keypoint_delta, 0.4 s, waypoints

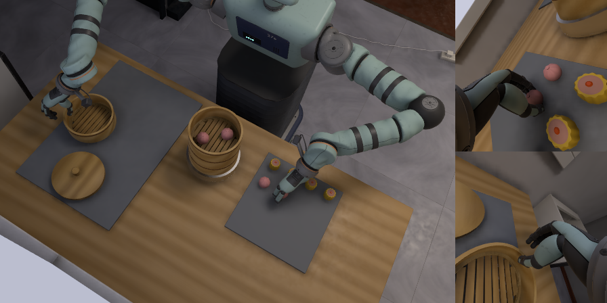R -420 1027 614, 0 100 0, -97 0 -26, 28, tips 13 19 105, 18 60 105, 3 60 105. L 241 1096 413, 0 100 0, 71 0 71, 30, tips 13 -19 105, 18 -60 105, 3 -61 105. Base. Camera 1916, 6 89 44, 100 -7 0

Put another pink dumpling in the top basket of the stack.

R500500500505500501496500499t500500500i500499500m499500501 L495452503488500486513500514t501489498i500509498m500504499 B500500500
